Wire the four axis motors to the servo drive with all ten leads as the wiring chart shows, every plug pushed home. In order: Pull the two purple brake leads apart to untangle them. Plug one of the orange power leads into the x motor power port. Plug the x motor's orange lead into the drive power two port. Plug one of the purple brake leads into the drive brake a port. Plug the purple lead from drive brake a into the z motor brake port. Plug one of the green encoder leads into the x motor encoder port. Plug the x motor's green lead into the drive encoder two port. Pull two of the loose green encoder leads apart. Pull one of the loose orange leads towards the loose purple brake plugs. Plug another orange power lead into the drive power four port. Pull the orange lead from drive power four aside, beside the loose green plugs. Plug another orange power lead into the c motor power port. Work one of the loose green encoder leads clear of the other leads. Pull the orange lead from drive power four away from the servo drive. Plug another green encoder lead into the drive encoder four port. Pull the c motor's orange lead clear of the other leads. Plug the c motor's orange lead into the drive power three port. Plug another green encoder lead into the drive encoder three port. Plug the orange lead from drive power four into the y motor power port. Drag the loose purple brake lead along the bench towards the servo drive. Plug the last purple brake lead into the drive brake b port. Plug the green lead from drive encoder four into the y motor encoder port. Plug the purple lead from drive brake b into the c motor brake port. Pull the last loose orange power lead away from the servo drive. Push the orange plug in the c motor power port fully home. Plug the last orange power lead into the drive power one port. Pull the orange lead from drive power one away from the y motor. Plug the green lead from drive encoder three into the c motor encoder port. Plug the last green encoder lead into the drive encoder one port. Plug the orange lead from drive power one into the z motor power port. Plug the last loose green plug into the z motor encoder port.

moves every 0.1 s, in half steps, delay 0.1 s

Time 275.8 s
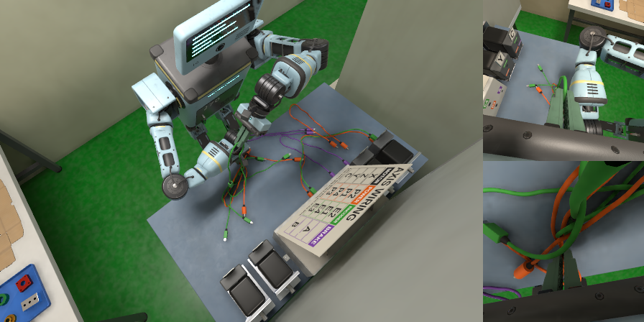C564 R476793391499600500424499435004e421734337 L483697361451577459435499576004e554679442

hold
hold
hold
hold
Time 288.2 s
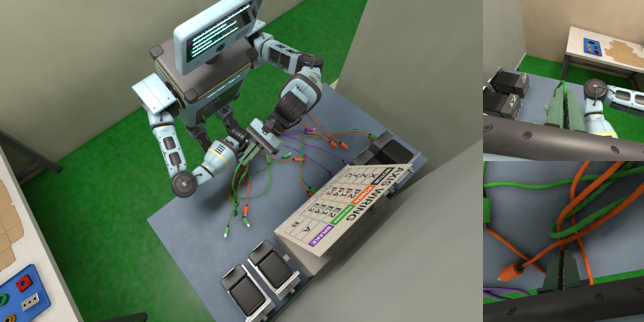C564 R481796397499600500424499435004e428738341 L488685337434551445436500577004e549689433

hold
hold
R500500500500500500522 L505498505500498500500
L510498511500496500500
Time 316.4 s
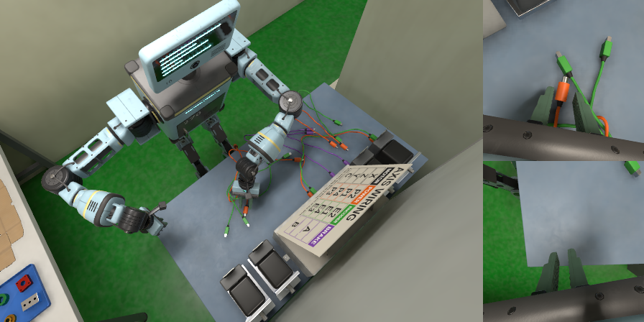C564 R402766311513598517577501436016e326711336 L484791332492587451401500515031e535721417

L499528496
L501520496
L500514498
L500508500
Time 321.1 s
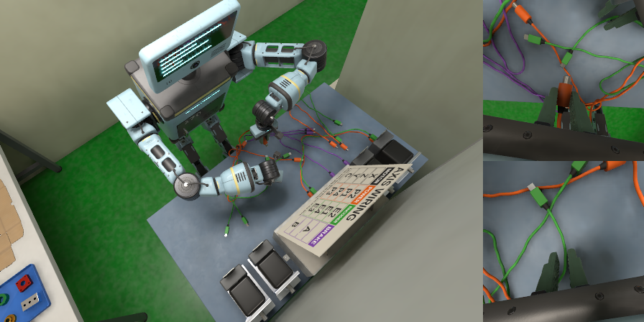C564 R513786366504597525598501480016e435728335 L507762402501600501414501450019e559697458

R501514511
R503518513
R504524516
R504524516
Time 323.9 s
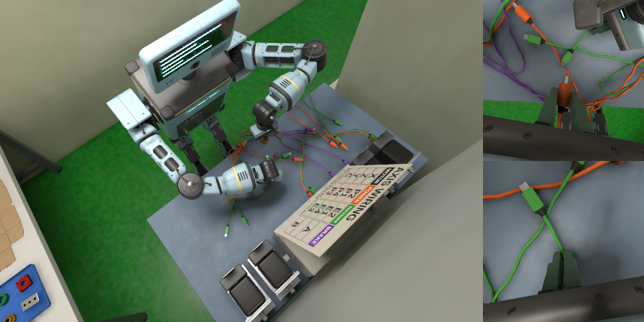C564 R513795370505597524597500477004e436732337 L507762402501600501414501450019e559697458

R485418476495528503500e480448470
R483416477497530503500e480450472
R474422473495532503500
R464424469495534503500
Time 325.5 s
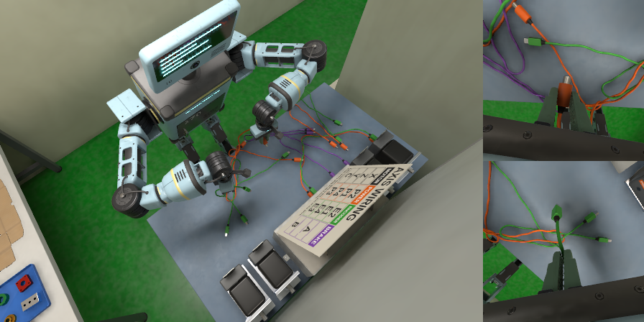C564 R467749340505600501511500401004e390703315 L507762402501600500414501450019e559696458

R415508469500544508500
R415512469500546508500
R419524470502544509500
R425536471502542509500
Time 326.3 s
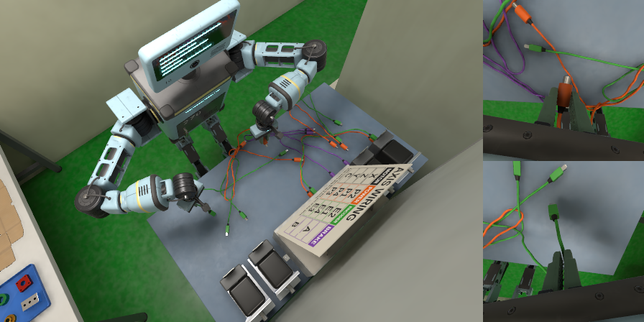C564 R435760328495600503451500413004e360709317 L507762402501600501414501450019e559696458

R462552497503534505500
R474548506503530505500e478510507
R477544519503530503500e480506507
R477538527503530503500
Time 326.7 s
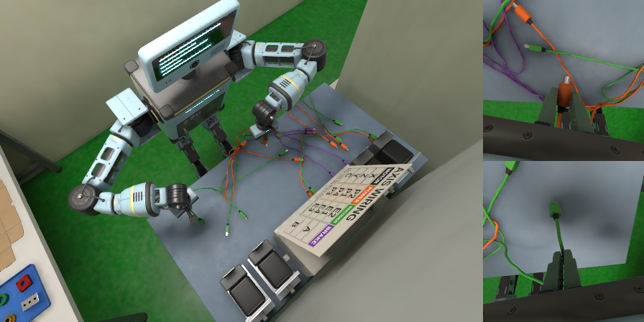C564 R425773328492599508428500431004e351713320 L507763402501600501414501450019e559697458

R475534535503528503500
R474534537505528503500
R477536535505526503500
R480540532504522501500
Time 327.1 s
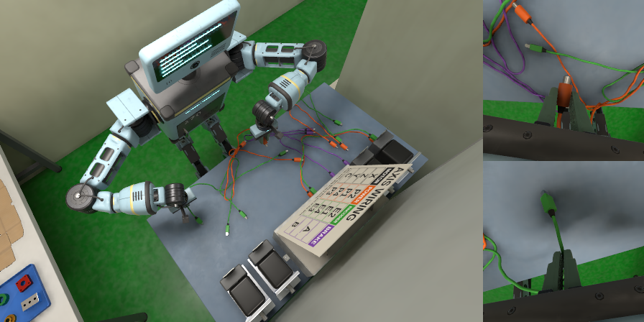C564 R420779334492599512416500446004e348715322 L507762402501600501414501450019e559697458

R483544529502518500500
R486548523502514500500
R486548521502512500500
R487544519502510500500
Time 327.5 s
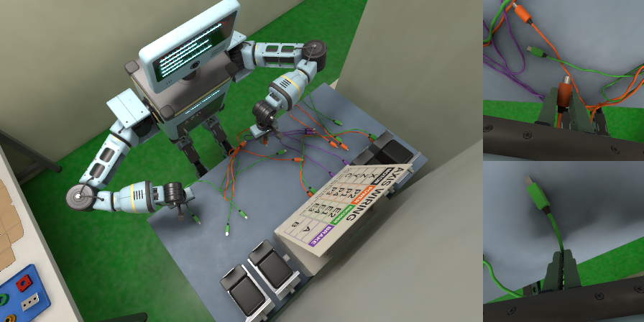C564 R416789340493599515409500459004e345718323 L507762402501600501414501450019e559697458

R490534514502508500500
R496522509
R499510504500502500500
R500502502
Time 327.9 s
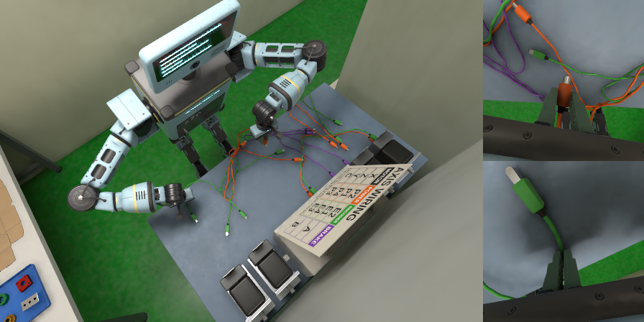C564 R414797344494598516407500464004e344721324 L507762402501600501414501450019e559697458

hold
hold
hold
R500500500500500500522 L500502492496498499500
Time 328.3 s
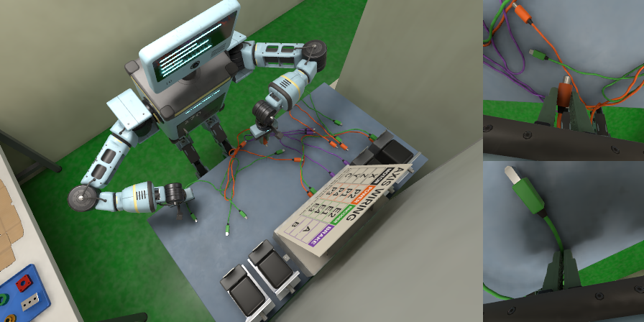C564 R414797344494598516406500465004e344721324 L507762402501600501414501450019e559697458

L500506482493496496500
L500510467487496493500e493496480
L501514453482494489500e489494470
L501516445481492487500
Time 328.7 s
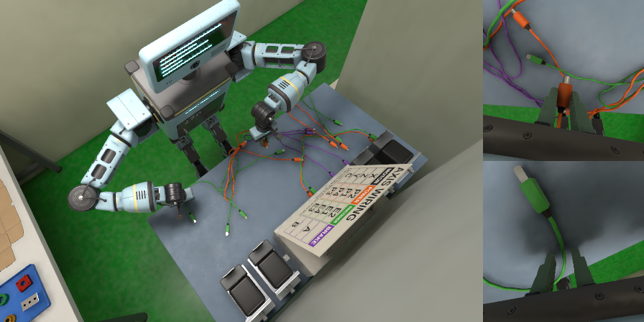C564 R414797344494598516406500465026e344721324 L507764398504600495415501448019e558697456

R500496500 L501518445479492486500
R500484500500496500500 L501516445479492486500
R500472498498494500500 L501516445479492486500
R500462498496492499500 L501514445479492485500
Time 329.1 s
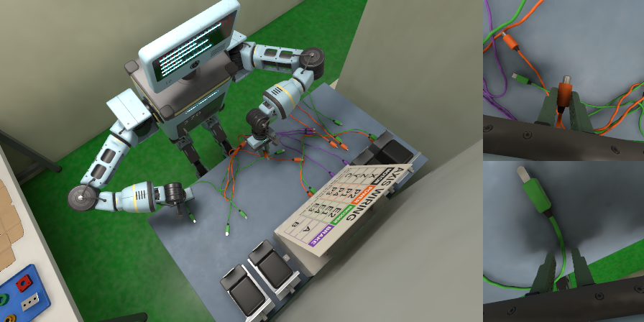C564 R414795344493598516407500463026e344720324 L508768384516597479419501442019e555698445

R501454496497488497500 L501514445479492485500
R502448492493480496500 L501514447481492485500
R504446484489472495500 L502514451482494487500
R507444479487464493500 L503510464486494490500
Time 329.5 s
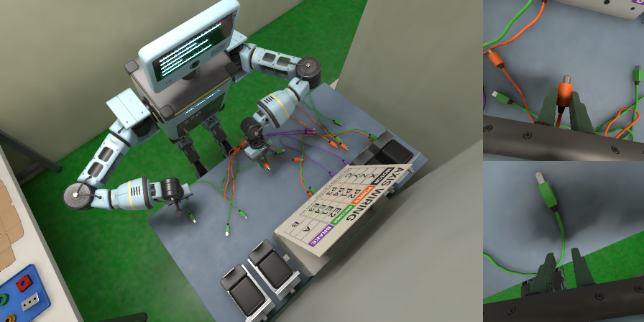C564 R414786343494599512411500454026e342717325 L508771373526591468422501438019e551700438

R508444475484456490500 L501506478489496493500e488500481
R509446473484452488500e484476508 L500502490e491496487
R510450476487456486500
R509460482490468489500 L500498500500500500500
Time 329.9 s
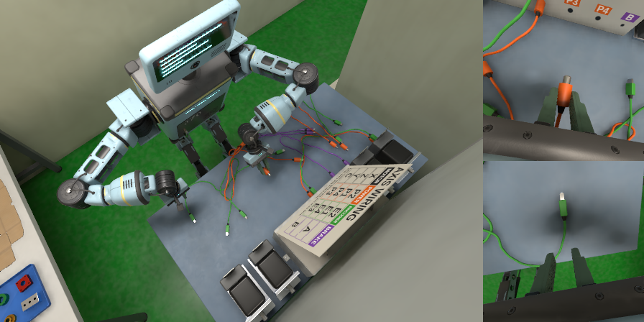C564 R416772337501600498433500426026e339712326 L508772368532587462424500436019e549701434

R505476489494478492500
R503488495
hold
hold
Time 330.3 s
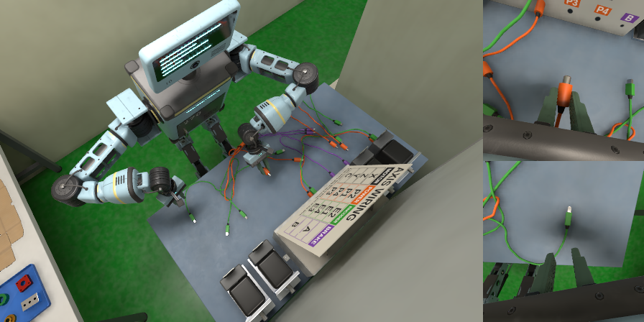C564 R417767335507600495443500417026e337711327 L508772368532587462424500436019e549701434

hold
L503506486
L510514467
L516524442
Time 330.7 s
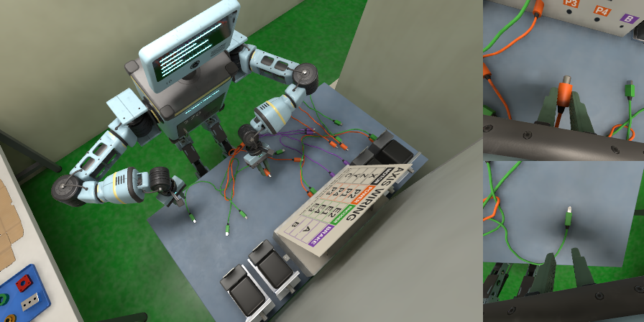C564 R417767335507600495443500418026e337711327 L509773366532587462424500435019e549702433

L524530419
L527534408e469524457
L528536404e464524454
L528536404e462532456
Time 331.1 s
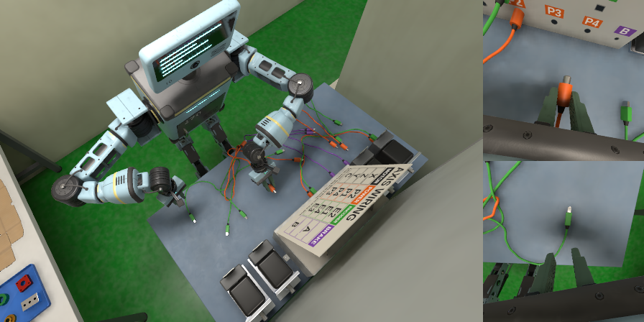C564 R417767335506600495443500418026e337711327 L515781345532587463424500435019e542708424

L530536411e459536457
L531534425e463532466
L528532445
L521524466
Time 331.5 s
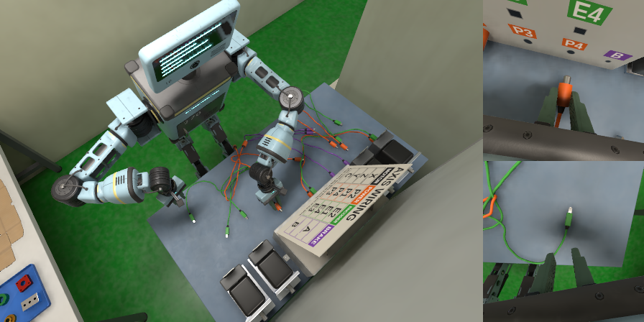C564 R417767335507600495443500418026e337711327 L521789329532587462424500435019e534715416

L513514481
L506506491
hold
hold
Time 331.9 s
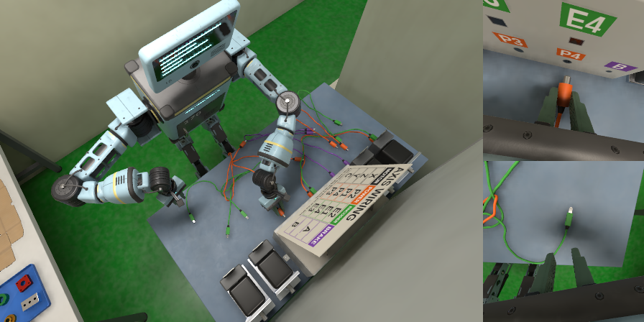C564 R417767335507600495443500418026e337711327 L523791326532587462423500436019e532717415

hold
hold
hold
hold
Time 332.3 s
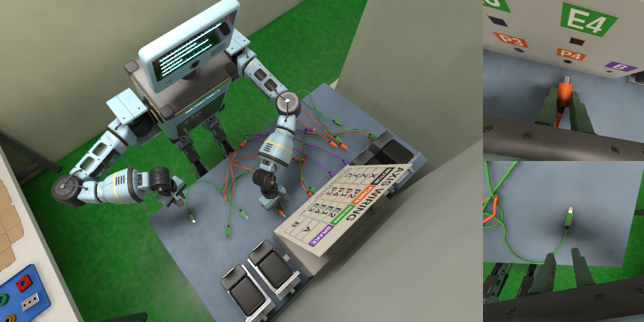C564 R417767335507600495443500418026e337711327 L523791326532587462424500436019e532717415

hold
hold
L500500498
L505500497
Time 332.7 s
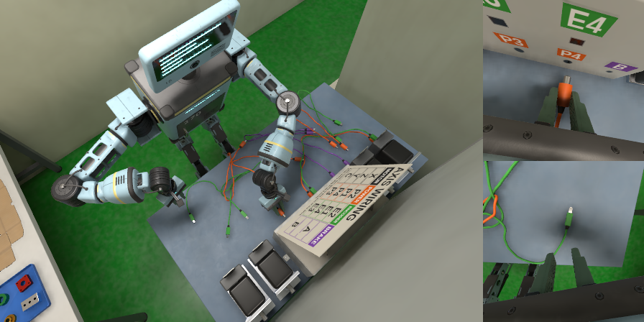C564 R417767335507600495443500418026e337711327 L523791326532587462424500436019e532717415

L507500496
L508498494
L508498494498498500500
L508500494
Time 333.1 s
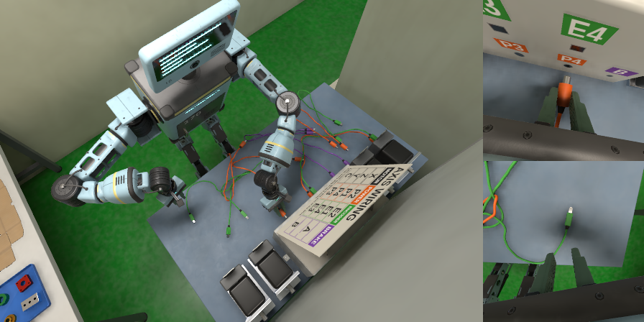C564 R417767335507600495443500418026e337711327 L525791325533586462424500435019e532718415

L510500494
L510498494
L508500494
L506500493
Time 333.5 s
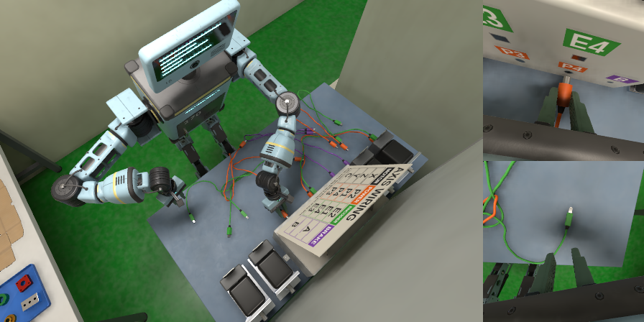C564 R417767335507600495443500418026e337711327 L527791324533586462424500435019e532718414

L506500491
L506500491
L506500493
L508500492
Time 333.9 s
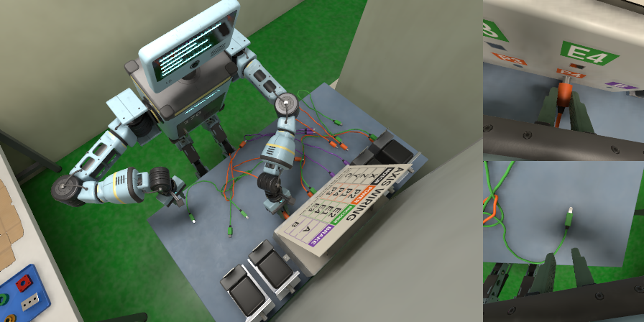C564 R417767335507600495443500418026e337711327 L528791322533586462424500435019e531719414

L511500490
L511500488499500498500
L514500487
L514500487497500497500
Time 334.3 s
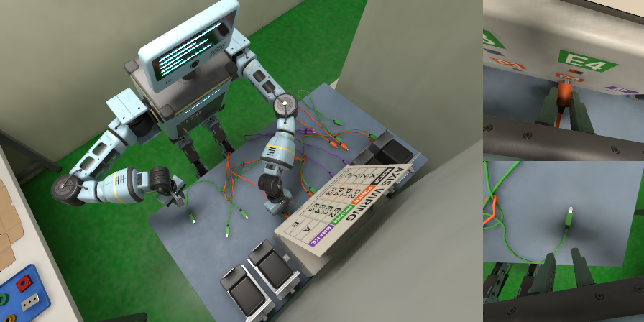C564 R417767335507600495443500418026e337711327 L529791321533587462424500435019e530720413

L514500485
L516500483
L519500482
hold
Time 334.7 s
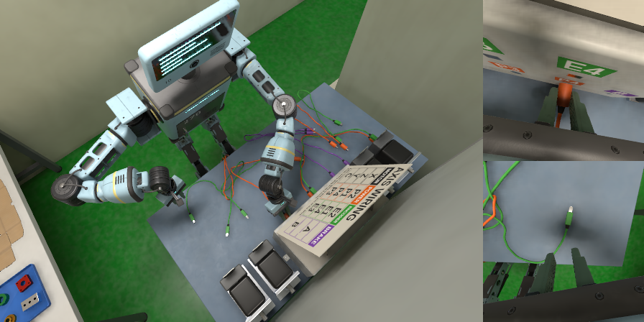C564 R417767335507600495443500418026e337711327 L530791320533586462424500435019e529720412

hold
hold
hold
hold
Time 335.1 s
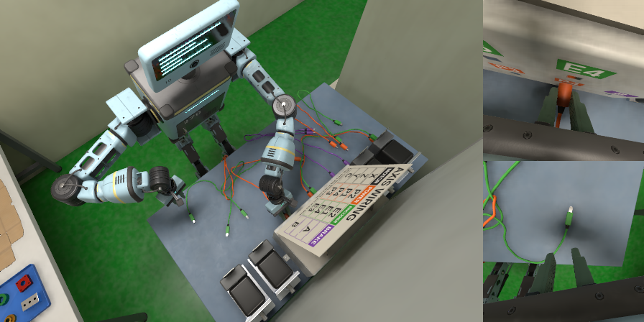C564 R417767335507600495443500418026e337711327 L530791320533586462424500435019e529720412

hold
hold
hold
hold
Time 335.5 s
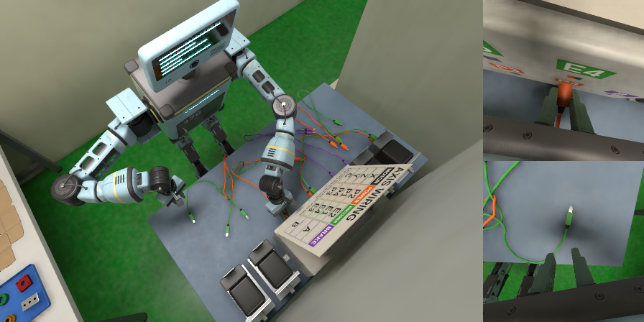C564 R417767335507600495443500418026e337711327 L530791320533586462424500435019e529720412

hold
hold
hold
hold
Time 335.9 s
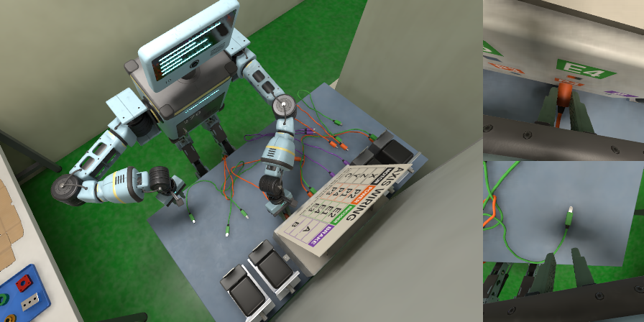C564 R417767335507600495443500418026e337711327 L530791320533586462424500435019e529720412

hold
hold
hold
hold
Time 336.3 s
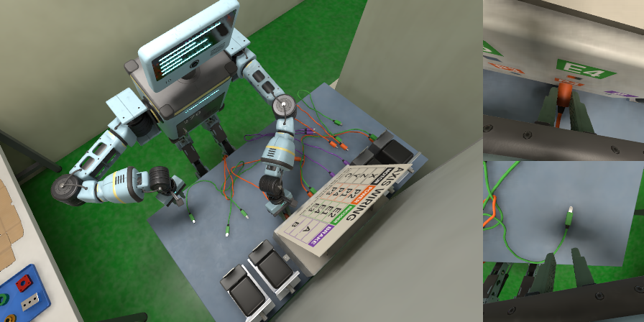C564 R417767335507600495443500418026e337711327 L530791320533586462424500435019e529720412

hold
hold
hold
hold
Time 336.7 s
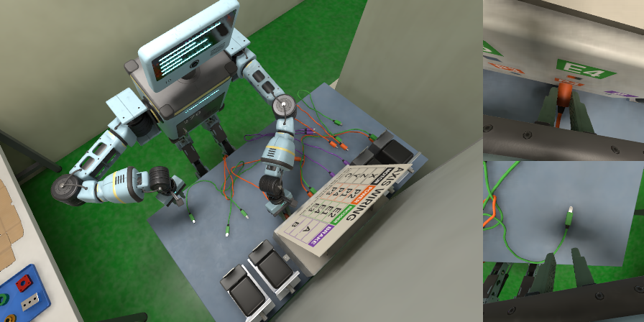C564 R417767335507600495443500418026e337711327 L530791320533586462424500435019e529720412

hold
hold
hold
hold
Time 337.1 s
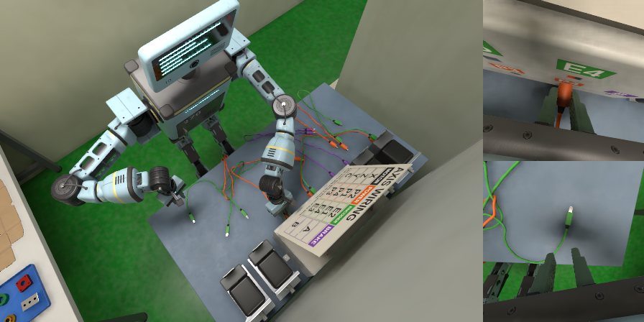C564 R417767335507600495443500418026e337711327 L530791320533586462424500435019e529720412

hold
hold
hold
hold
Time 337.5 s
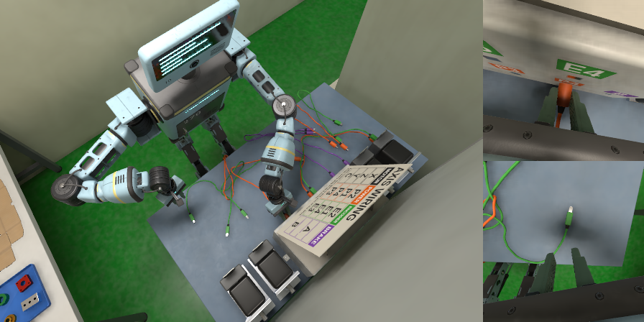C564 R417767335507600495443500418026e337711327 L530791320533586462424500435019e529720412

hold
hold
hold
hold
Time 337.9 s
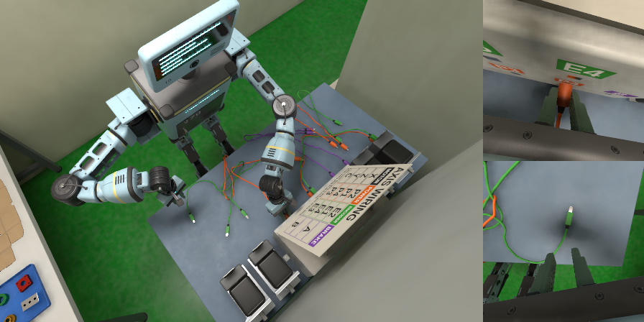C564 R417767335507600495443500418026e337711327 L530791320533586462424500435019e529720412

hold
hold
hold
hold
